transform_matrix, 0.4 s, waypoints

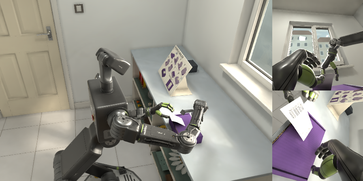R 574 -80 856, 18 -26 -95, 25 94 -21, 32, tips 15 24 124, 21 73 126, 4 70 125, -12 71 122, -28 73 109. L 433 32 899, 68 -72 -17, -34 -11 -93, 32, tips 15 -23 125, 21 -70 125, 4 -70 125, -12 -70 122, -28 -73 109. Base. Camera -153 -1044 1905, 25 79 -56, 95 -30 1
right matrix: -0.952 0.251 0.177 0.574 0.200 0.944 -0.261 -0.080 -0.233 -0.213 -0.949 0.856; gripper: 0.032; thumb: 0.015 0.024 0.124; index: 0.021 0.073 0.126; middle: 0.004 0.070 0.125; ring: -0.012 0.071 0.122; little: -0.028 0.073 0.109
left matrix: -0.652 -0.344 0.676 0.433 -0.688 -0.106 -0.718 0.032 0.318 -0.933 -0.168 0.899; gripper: 0.032; thumb: 0.015 -0.023 0.125; index: 0.021 -0.070 0.125; middle: 0.004 -0.070 0.125; ring: -0.012 -0.070 0.122; little: -0.028 -0.073 0.109
base: 0.000 0.000 0.000

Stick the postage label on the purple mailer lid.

right matrix: -0.950 0.256 0.176 0.574 0.205 0.942 -0.265 -0.095 -0.234 -0.216 -0.948 0.889; gripper: 0.031; thumb: 0.015 0.023 0.124; index: 0.021 0.070 0.126
left matrix: -0.652 -0.343 0.676 0.455 -0.688 -0.106 -0.718 0.006 0.317 -0.933 -0.167 0.913; thumb: 0.015 -0.023 0.124
base: 0.000 -0.001 0.000
